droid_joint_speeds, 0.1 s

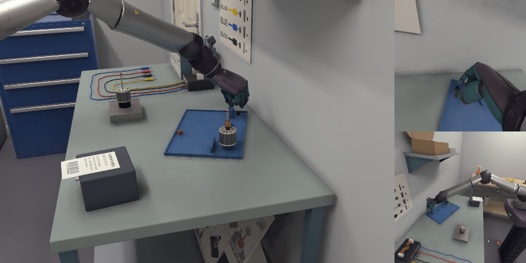R joints 1 74 19 46 -60 32 86, 839 60 42, 19 24 -95, 79 -62 1, 7, tips 15 31 124, 16 62 125, 7 43 75, -10 40 66, -22 39 60. Torso joints 767. Base. Camera 386 -955 469, 27 86 -42, 95 -32 -4

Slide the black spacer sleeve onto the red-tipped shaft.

[-0.01, 0.09, -0.03, -0.06, 0.00, -0.05, 0.01, 0.93, 0.000, 0.000, 0.000, 0.000, 0.000, 0.000, 0.000, 0.000, 0.000, 0.000, 0.000, 0.000, 0.000, 0.000, 0.000, 0.000, 0.000, 0.000, 0.00]
